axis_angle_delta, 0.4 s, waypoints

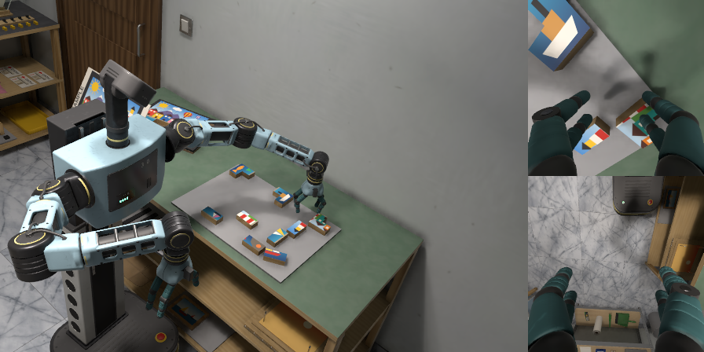R 462 -192 290, 0 0 -100, 0 100 0, 112, tips 19 -66 131, 19 66 131, -19 66 131, -19 -66 131. L 440 615 61, 0 1 -100, 74 67 0, 68, tips 19 42 131, 19 -42 131, -19 -42 131, -19 42 131. Base. Camera 996 -817 1301, -38 71 -59, 81 56 15

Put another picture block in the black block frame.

right position: 0.0 0.0 0.0
left position: 0.0 0.0 0.0; thumb: 0.0 0.0 0.0; index: 0.0 0.0 0.0; middle: 0.0 0.0 0.0; ring: 0.0 0.1 0.0
base: 5.8 -0.6 0.1
